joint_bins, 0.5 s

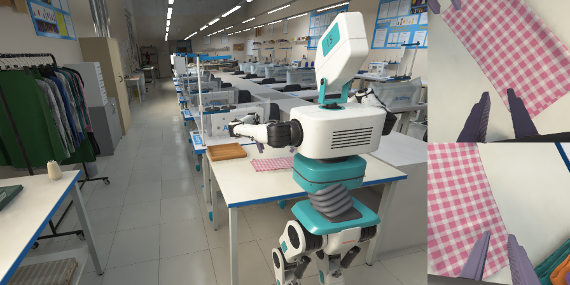R joints 103 32 -125 99 -106 42 20, 563 -123 86, 41 17 -90, 79 -56 25, 31. L joints 78 20 -83 60 -90 71 -91, 612 78 85, 10 -31 -95, -78 57 -26, 31. Torso joints 355. Base. Camera -775 651 743, 91 -16 -37, -19 -98 -5

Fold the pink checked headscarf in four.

113 116 143 154 71 162 252 68 133 99 119 105 122 138 76 67 128 128 128 128
